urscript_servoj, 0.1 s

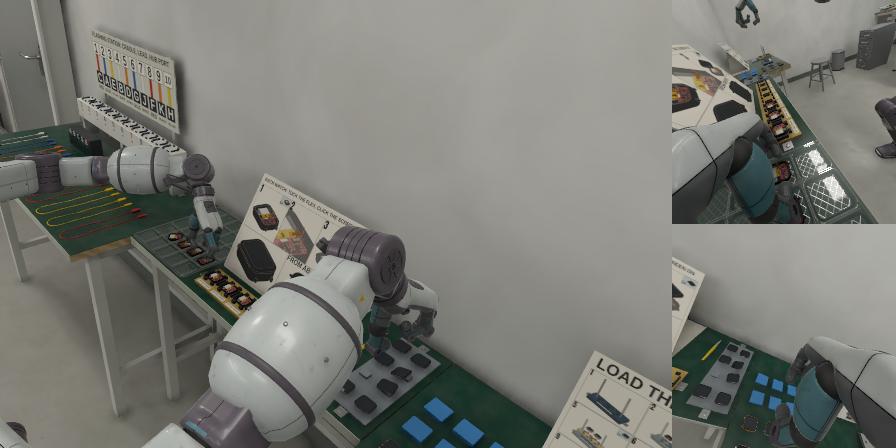R joints 123 73 -68 94 78 -75 21, 787 -515 278, -1 1 -100, 100 0 -1, 22, tips 24 29 133, 25 87 135, 8 55 93. L joints 98 55 -63 89 111 -80 -47, 715 271 29, -26 -4 -96, -19 98 1, 26, tips 24 -26 133, 25 -91 135, 9 -54 93. Torso joints 290. Base. Camera 302 -979 868, 51 71 -49, 83 -55 8
servoj([2.1461, 1.2657, -1.1822, 1.6441, 1.3606, -1.3113, 0.3699]) # right
rq_move(208) # right
set_thumb([0.024, 0.029, 0.133]) # right
set_index([0.025, 0.087, 0.135]) # right
set_middle([0.008, 0.055, 0.093]) # right
servoj([1.7140, 0.9634, -1.1011, 1.5530, 1.9434, -1.3902, -0.8158]) # left
rq_move(199) # left
set_thumb([0.024, -0.026, 0.133]) # left
set_index([0.025, -0.091, 0.135]) # left
set_middle([0.009, -0.054, 0.093]) # left
set_torso([0.290])
set_base([0.000, 0.000, 0.0000])

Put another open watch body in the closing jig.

servoj([2.1452, 1.2647, -1.1827, 1.6414, 1.3609, -1.3102, 0.3685]) # right
set_middle([0.008, 0.054, 0.093]) # right
servoj([1.7135, 0.9340, -1.1069, 1.5247, 1.9400, -1.4144, -0.8586]) # left
rq_move(196) # left
set_thumb([0.024, -0.025, 0.133]) # left
set_index([0.025, -0.092, 0.134]) # left
set_base([0.000, 0.000, 0.0003])
